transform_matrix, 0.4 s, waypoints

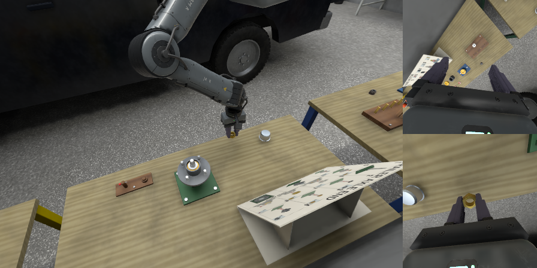R 140 -269 71, 1 0 -100, -34 -94 0, 28. L 518 386 634, 18 -10 -98, -94 -31 -14, 94. Base. Camera 545 -673 696, -58 34 -74, 58 81 -8
right matrix: 0.941 -0.337 0.007 0.140 -0.337 -0.941 -0.002 -0.269 0.007 0.000 -1.000 0.071; gripper: 0.028
left matrix: 0.289 -0.940 0.181 0.518 -0.946 -0.309 -0.097 0.386 0.147 -0.144 -0.979 0.634; gripper: 0.094
base: 0.000 0.000 0.000

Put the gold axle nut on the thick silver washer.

right matrix: 0.994 0.107 0.005 0.168 0.107 -0.994 -0.002 -0.376 0.004 0.002 -1.000 0.147; gripper: 0.013
